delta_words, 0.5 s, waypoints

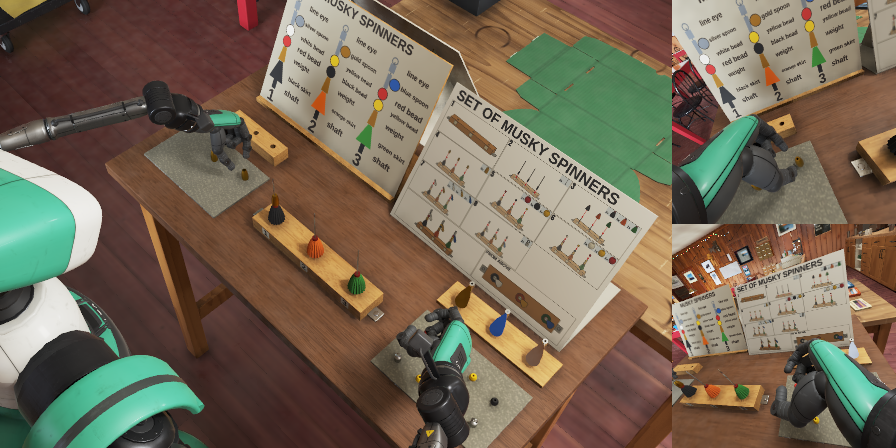R 135 1026 581, -47 58 67, 81 -1 58, 11, tips 18 28 106, 18 65 107, 6 43 74, -10 40 66, -22 39 60. L -194 1125 1019, 22 95 -20, -66 -1 -75, 14, tips 15 -26 125, 15 -67 125, 7 -43 74, -10 -40 66, -21 -39 60. Base. Camera 1181, 0 80 60, 100 -1 0

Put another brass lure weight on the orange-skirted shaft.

R right 0 close 1t500500500i500499500m500500500r500500501l501500501 L right 9 down 35 near 9 tipaway 0 open 1t500500500i500500500m499500500r500500500l500500500 B500500500
